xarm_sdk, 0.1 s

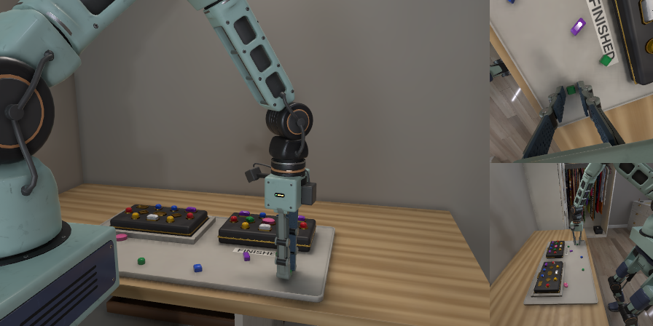R 439 -263 34, 0 0 -100, 99 -16 0, 27. Base. Camera -350 -375 417, 95 23 -23, 24 -97 0
arm.set_servo_cartesian([438.9, -262.9, 33.8, 179.8, 0.2, 80.7])
arm.set_gripper_position(168)
base.move(0.0, 0.0, 0.0)

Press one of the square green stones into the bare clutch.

arm.set_servo_cartesian([438.9, -262.4, 33.8, 179.8, 0.2, 80.7])
arm.set_gripper_position(2)
